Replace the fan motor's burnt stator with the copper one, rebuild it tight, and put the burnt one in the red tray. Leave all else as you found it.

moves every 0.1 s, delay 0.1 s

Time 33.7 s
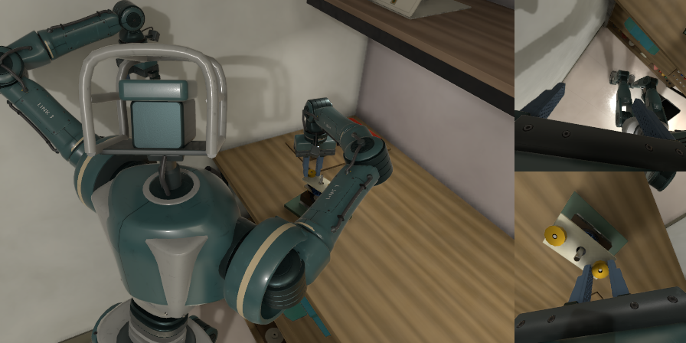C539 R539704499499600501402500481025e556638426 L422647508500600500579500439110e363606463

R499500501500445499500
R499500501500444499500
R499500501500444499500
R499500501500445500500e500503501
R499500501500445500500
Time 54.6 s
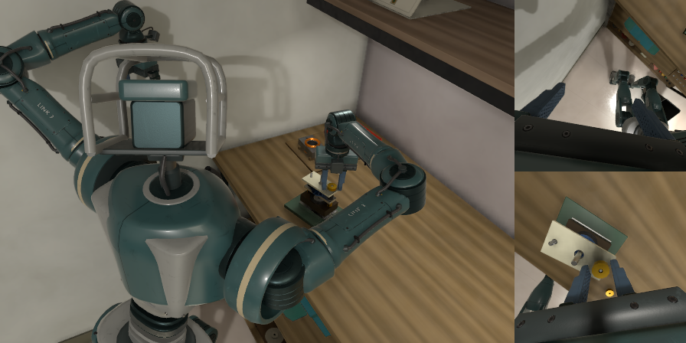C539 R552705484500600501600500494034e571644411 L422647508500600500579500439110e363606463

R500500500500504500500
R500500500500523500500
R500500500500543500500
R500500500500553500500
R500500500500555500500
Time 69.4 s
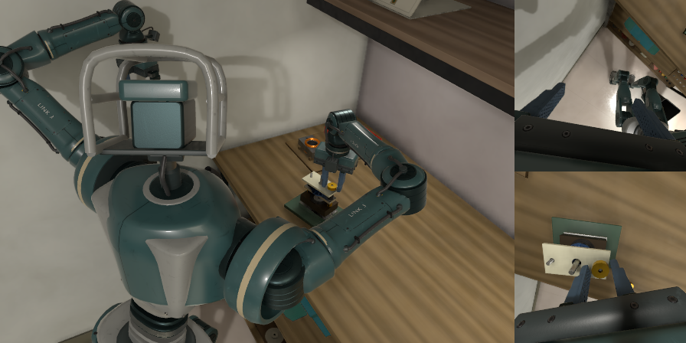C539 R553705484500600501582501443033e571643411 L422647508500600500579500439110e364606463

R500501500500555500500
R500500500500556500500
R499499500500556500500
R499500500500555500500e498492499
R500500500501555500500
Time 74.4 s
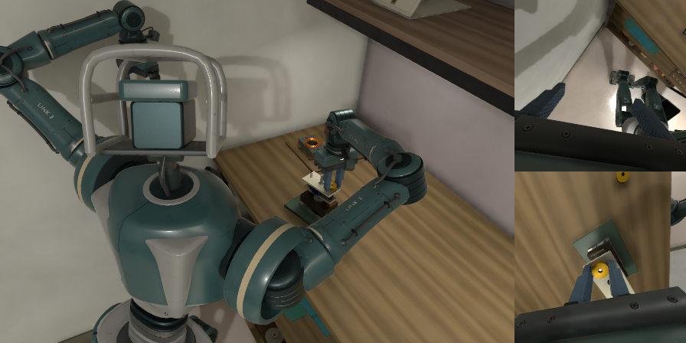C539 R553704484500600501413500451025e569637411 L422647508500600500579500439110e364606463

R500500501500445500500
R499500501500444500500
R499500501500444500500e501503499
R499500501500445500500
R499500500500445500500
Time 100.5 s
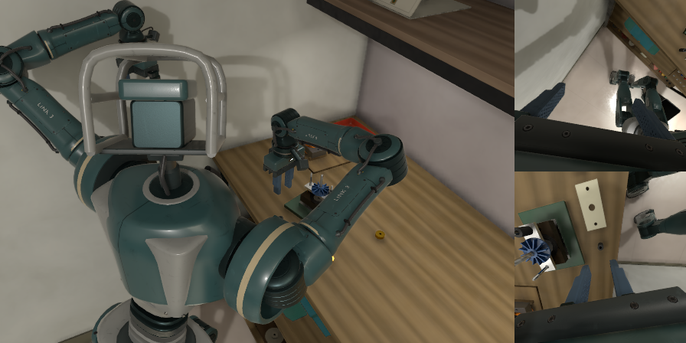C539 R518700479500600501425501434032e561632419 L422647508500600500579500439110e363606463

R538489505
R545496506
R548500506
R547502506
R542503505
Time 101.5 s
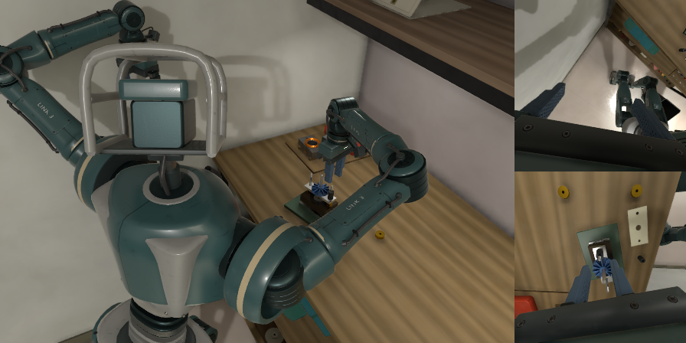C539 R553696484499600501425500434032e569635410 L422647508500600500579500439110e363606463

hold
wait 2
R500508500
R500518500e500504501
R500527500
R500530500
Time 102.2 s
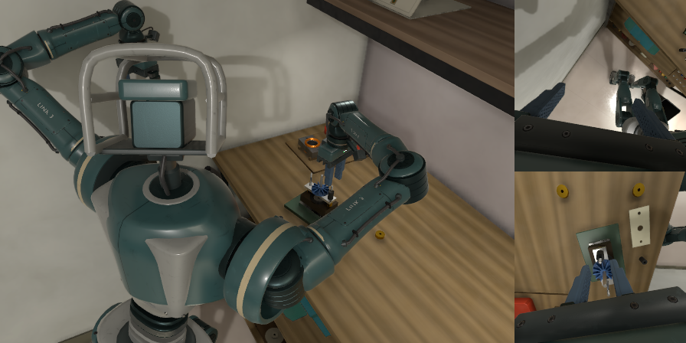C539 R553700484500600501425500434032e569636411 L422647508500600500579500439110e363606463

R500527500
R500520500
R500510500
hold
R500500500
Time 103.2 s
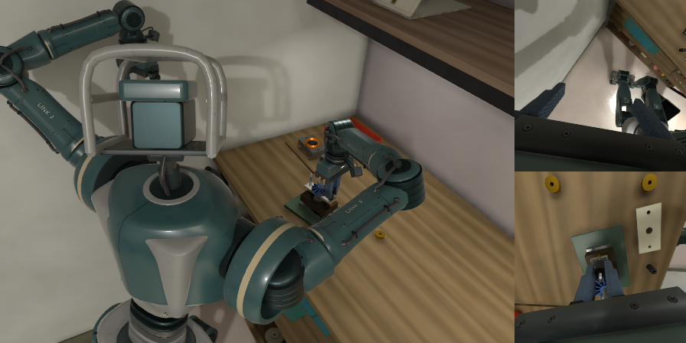C539 R553712484500600501425501434015e570642412 L422647508500600500579500439110e364606463

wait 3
R500490500
R500480500
R500472500
R500469499
R503468497
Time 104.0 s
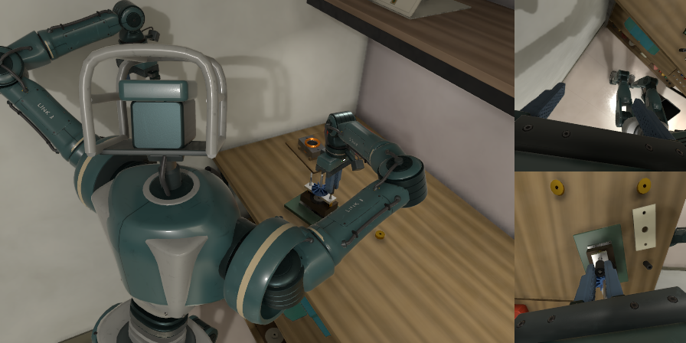C539 R553704484500600501425501434015e570638411 L422647508500600500579500439110e364606463

R507472492
R516482481
R525492471
R532498464
R535501461e518499459
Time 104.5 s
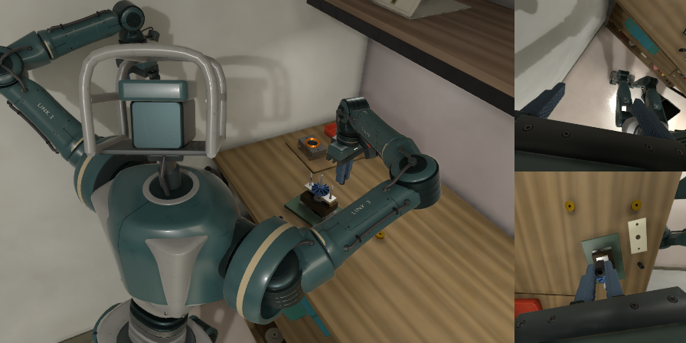C539 R559692476500600501425501434015e574633402 L422647508500600500579500439110e364606463

R534506462e515501460
R529513466
R521527475
R513540485
R506549493
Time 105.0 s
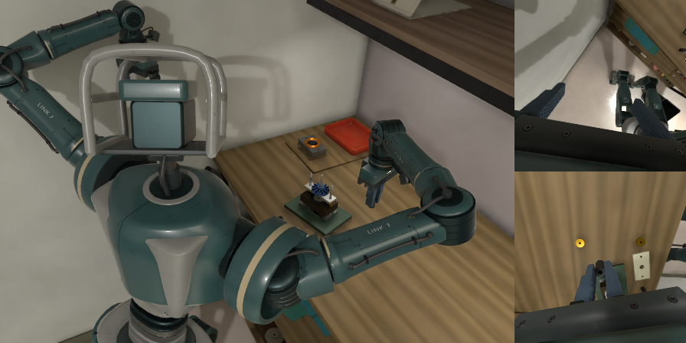C539 R575696459500600502425501434015e582636383 L422647508500600500579500439110e363606463

R502552499
R500551501
R500547500e500516509
R500535500e500513506
R500523500e500510504
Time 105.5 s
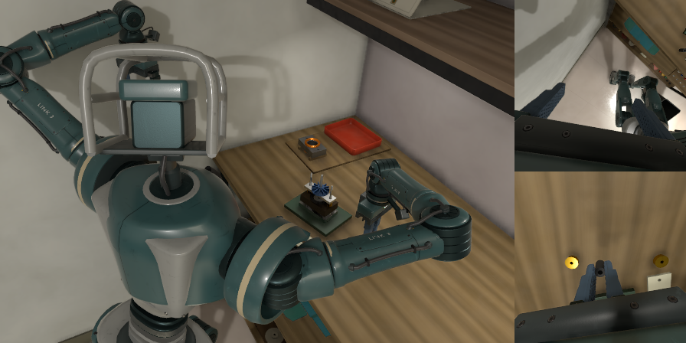C539 R577725456500600501425500434015e583647385 L422647508500600500579500439110e363606463

R500515500
R500511500
R500506500
R500502500500500500517
hold
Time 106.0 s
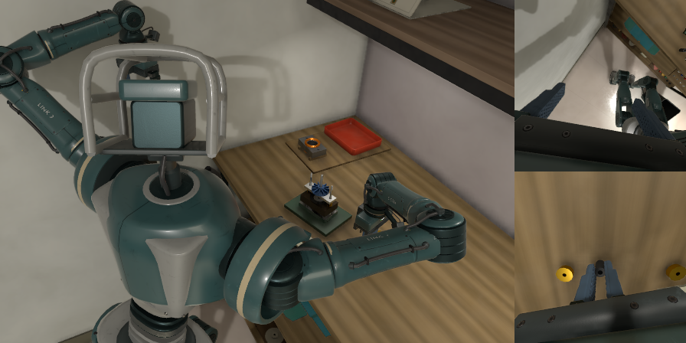C539 R577734456500600501425501434015e583651386 L422647508500600500579500439110e363606463

hold
hold
hold
hold
R500491500
R500482500
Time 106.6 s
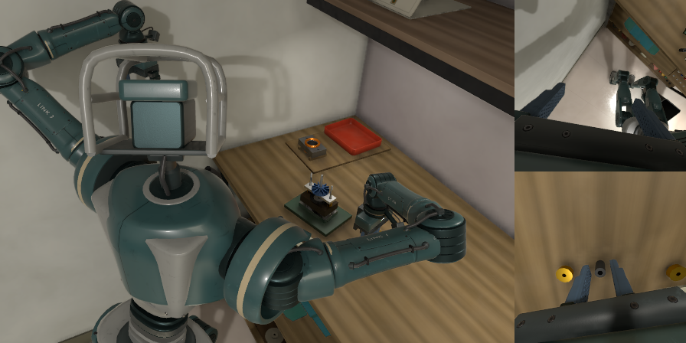C539 R577734456500600501425501434032e583651386 L422647508500600500579500439110e363606463

R500471500
R500464500
R500460500
R500459500
R500459500
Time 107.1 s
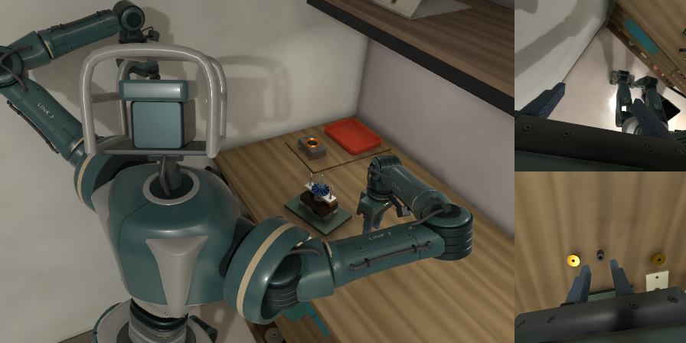C539 R577718456500600501425501434032e583644383 L422647508500600500579500439110e363606463

R499459501e497481497
R495463505e495480503
R490468511500500500492e494484510
R482478520
R476488528
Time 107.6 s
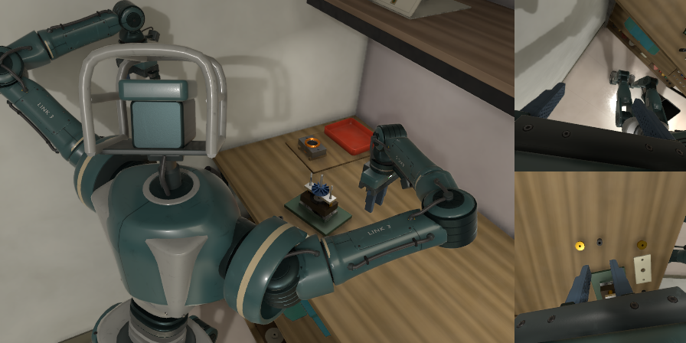C539 R575697459500600502425501434027e581635383 L422647508500600500579500439110e363606463

R471496534
R468499537
R467500538
R468500537
R469502535
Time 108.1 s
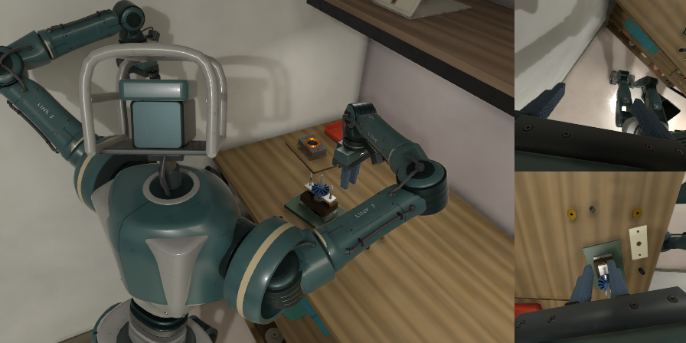C539 R559694477500600501425500434024e574633402 L422647508500600500579500439110e363606463

R472503532
R480504524
R488505514
R494504506
hold
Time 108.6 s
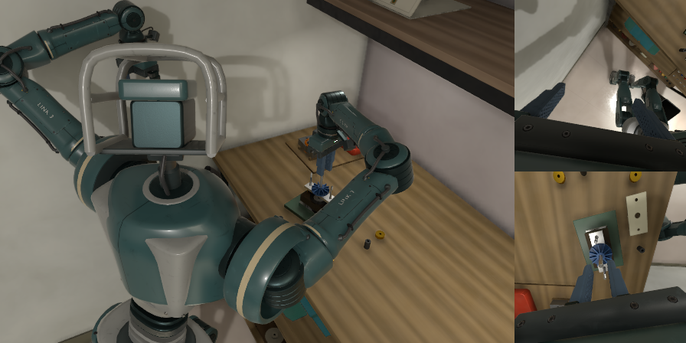C539 R546695491500600501425500434024e564636417 L422647508500600500579500439110e363606463

hold
hold
R501505500
R501511500e500502501
R500518500e500504502
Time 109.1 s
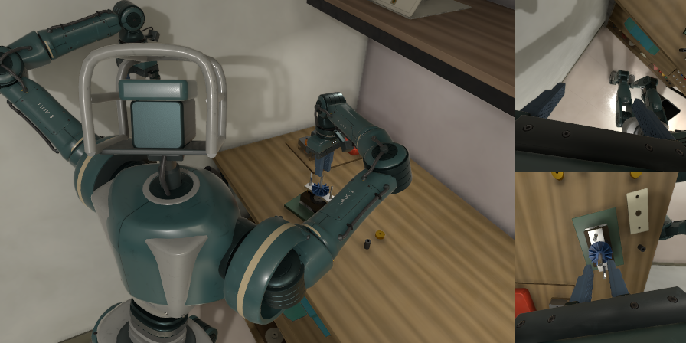C539 R546696491500600501425501434024e563636418 L422647508500600500579500439110e363606463

R499520501
R500518500
R500512500
R501506500
hold
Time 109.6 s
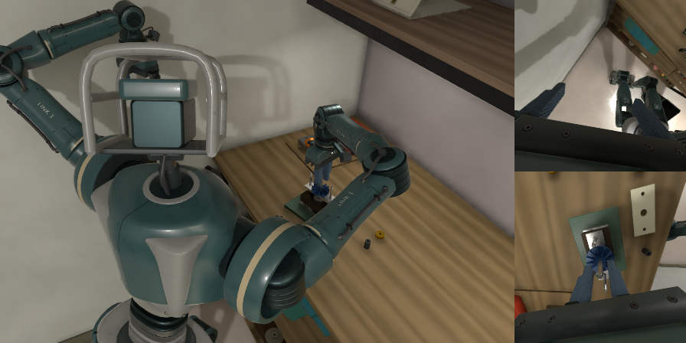C539 R546706491500600501425500434024e564639419 L422647508500600500579500439110e363606463

hold
R500500500500500500476
hold
hold
hold
hold
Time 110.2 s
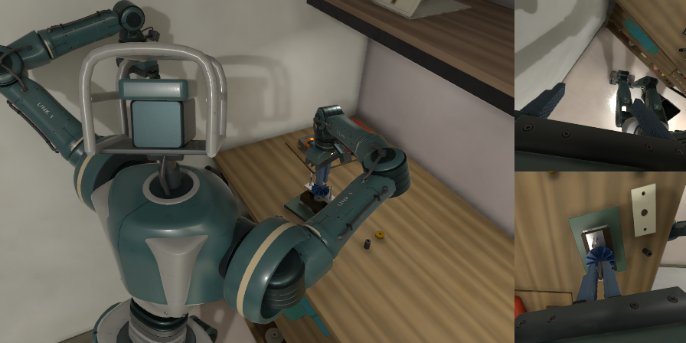C539 R546706491500600501425501434008e564640419 L422647508500600500579500439110e363606463

hold
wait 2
R500494500
R500488500
R500484500
R500482500
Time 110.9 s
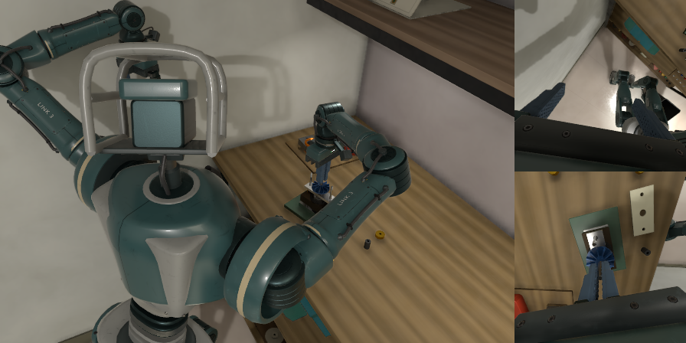C539 R546703491500600501425500434007e564639418 L422647508500600500579500439110e363606463

R500477500
R499473500
R499470500
R499468499
R498471494
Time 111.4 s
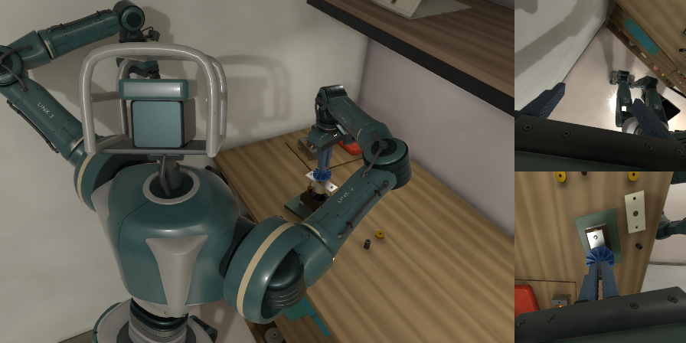C539 R546690491500600501425500434007e563633417 L422647508500600500579500439110e363606463

R496477486
R493487475
R491495465
R495497459
R501496456e518492464
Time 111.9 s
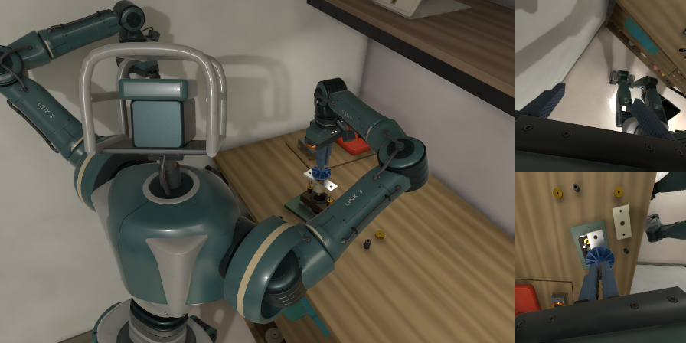C539 R543682479500600502425501434007e567627409 L422647508500600500579500439110e363606463

R509495454e518493459
R516493453
R520492453
R521493453
R521493453
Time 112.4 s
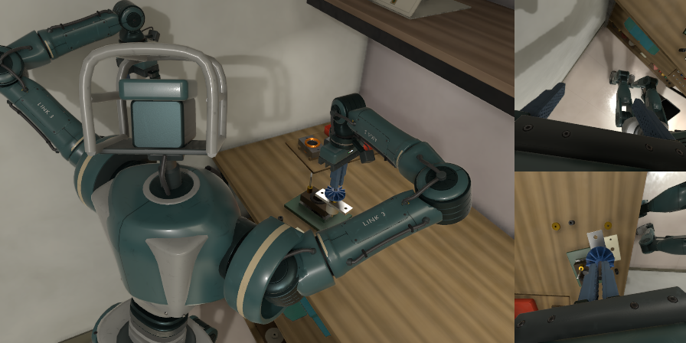C539 R550679454500600502425501434007e577625386 L422647508500600500579500439110e363606463

R521492453
R521492453e504508450
R521492453e501510450
R521492453e499515451
R521493453e496518453
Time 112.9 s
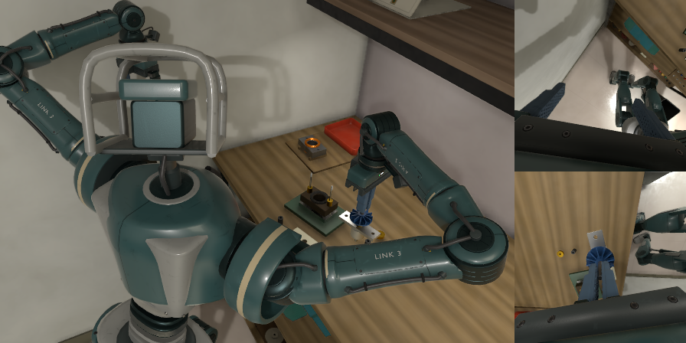C539 R560675431500600502425501434007e581630359 L422647508500600500579500439110e363606463

R520493455
R518493460
R514495470
R510496480
R505498490
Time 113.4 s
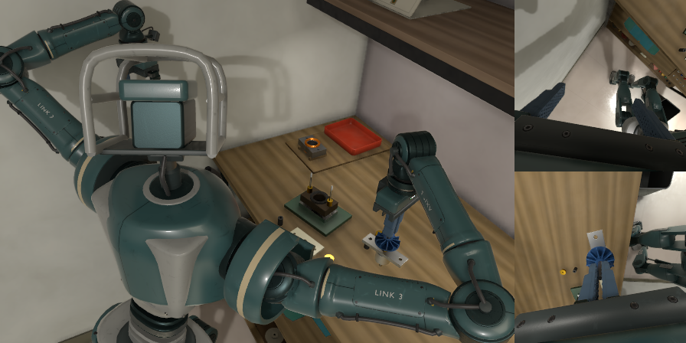C539 R570672408500600502425501434007e578640337 L422647508500600500579500439110e363606463

R502499497
hold
R500499500
hold
L500502500500502500500
L499506500499507501500
L499512501498515501500
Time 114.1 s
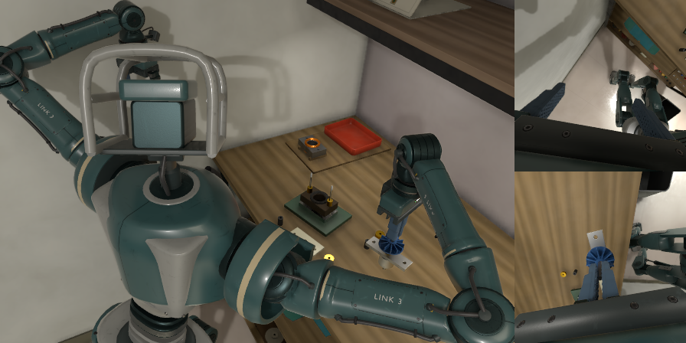C539 R571672407500600501425501434007e578641335 L422647508500600500578500438110e363606464

L499517502498522501500
L499522502498529501500e492524520
L499527501498535501500e492530524
L500530501498539501500e493534525
L502530501498542500500e495537525
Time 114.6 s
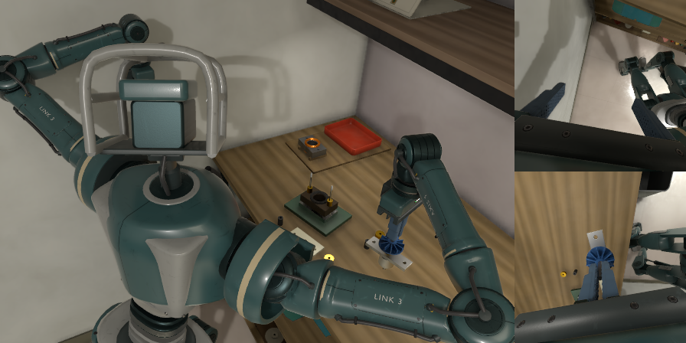C539 R571672407500600501425501434007e578641335 L421657509497600497543499410110e360617473

L504530500498543499500e497540524
L506530500499542498500e498542521
L506528499500541498500e500541518
L507525498500538498500e502540516
L507522498501533498500
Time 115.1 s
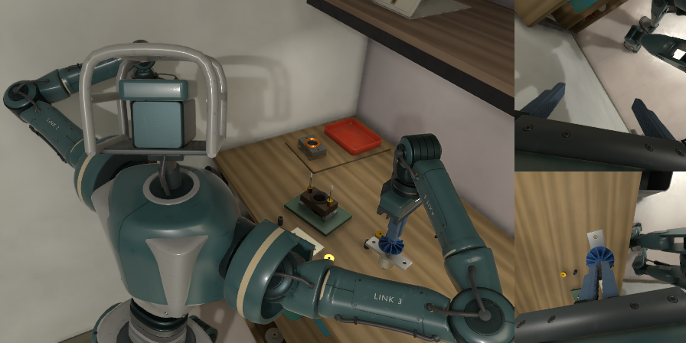C539 R571672407500600501425501434007e578641335 L424673509496600497466496406110e358638485

L506518498501527498500
L506513499501521498500
L504508499501514498500
L502504499500507499500
hold
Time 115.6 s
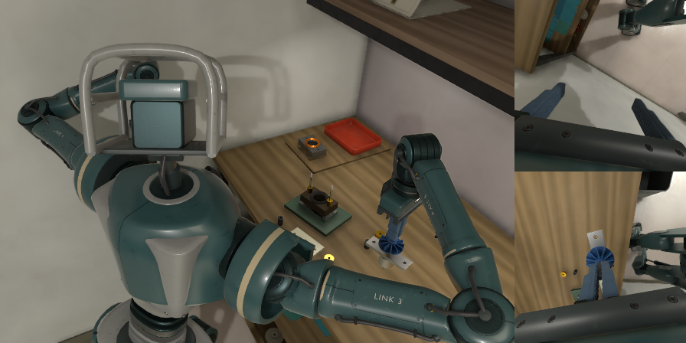C539 R571672407500600501425501434007e578641335 L427682508499600500428499430110e360653489

L500500500500500500500
hold
hold
hold
L501501500
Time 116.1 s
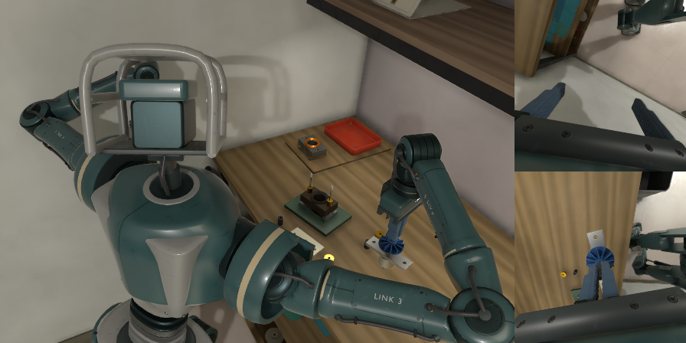C539 R571672407500600501425501434007e578641335 L428683508500600500425500433110e360654489

L502502501499499498500
L504504502497497496500
L508506504496496495500e502513503
L511508505495496494500e505512504
L516508505494496493500e508518507
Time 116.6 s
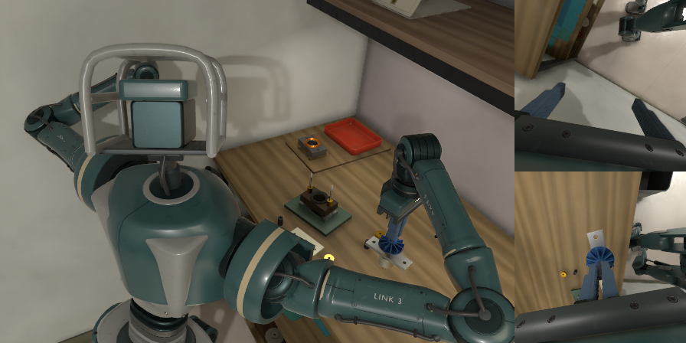C539 R571672407500600501425501434007e578641335 L430684509505600496428501431110e361658490

L520510505493496492500e514522510
L525510505492496492500e518524512
L530510504491497492500e522524514
L536509503491498493500e526521516
L542508502492500494500e531520518
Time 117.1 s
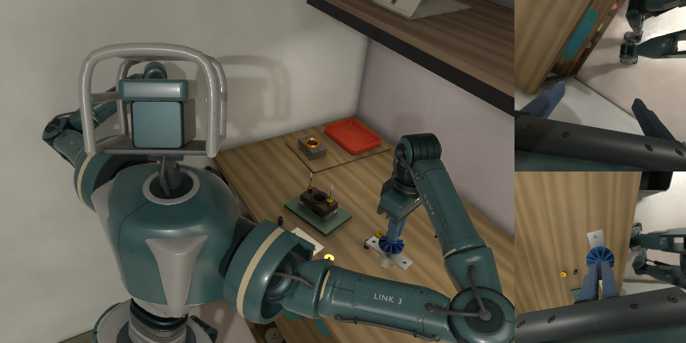C539 R571672407500600501425501434007e578641335 L442689512519597483433500426110e369670496

L546506500493501495500e538514520
L550503496494502497500e540510520
L552500494495503499500e544504520
L552498491497504500500e548497519
L552496489500505502500e549491517
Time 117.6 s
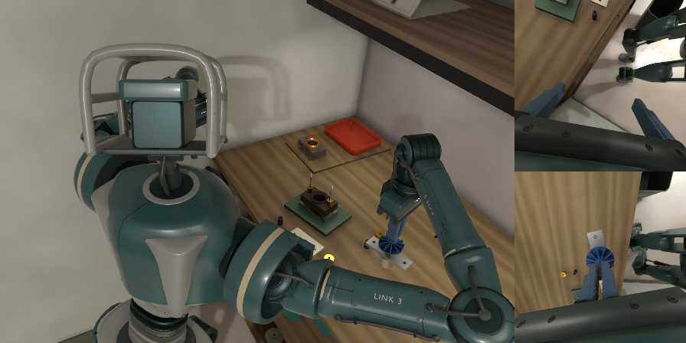C539 R571672407500600501425501434007e578641335 L467692511525592470431495428110e390677507

L550494488502505504500e549483515
L546493488504504505500e547477512
L542493488506503506500e544474508
L537492489508503506500e543473504
L532491491510502506500e538472501
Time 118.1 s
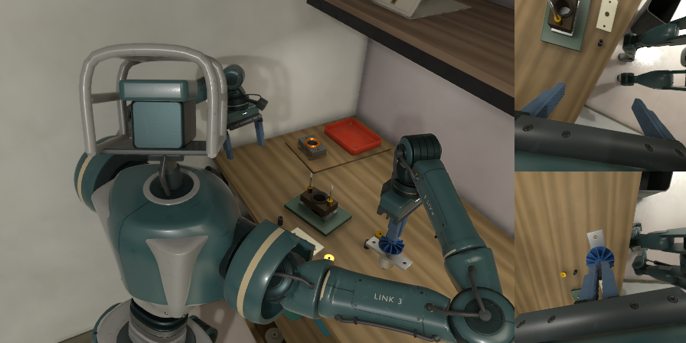C539 R571672407500600501425501434007e578641335 L494689505514595473426492433110e417667514

L527492493511501506500e532470499
Re500501501 L523493495510501505500e528471497
L519493496509500504500e524473495
L514493498509499503500e519478495
L510494499508500503500e515482495
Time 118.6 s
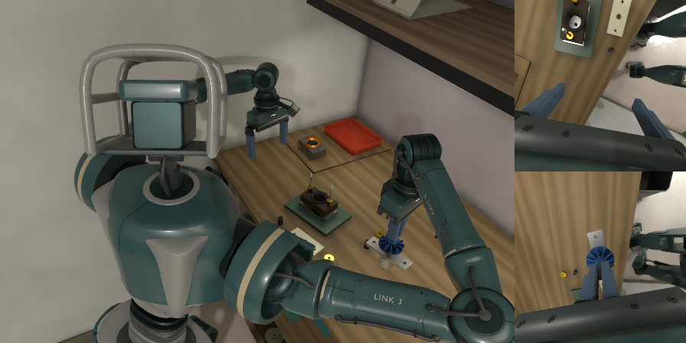C539 R571672407500600501425501434007e578642335 L508685501503600491425496434110e434652513

L507496500505500502500e511486496
L504498501503499501500
hold
L500500500
hold
